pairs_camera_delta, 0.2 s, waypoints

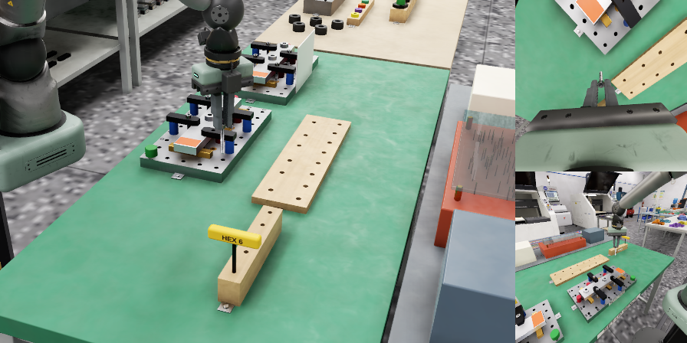R -69 -99 1300, -3 87 49, 85 -24 47, 12. Base. Camera 1547, 3 -87 -50

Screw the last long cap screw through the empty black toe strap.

position x=-8 y=-25 z=+37 rotation rx=+1.0 ry=-15.6 rz=-8.9 grip=-11 | base forward=+0 left=+0 turn_left=+0.0
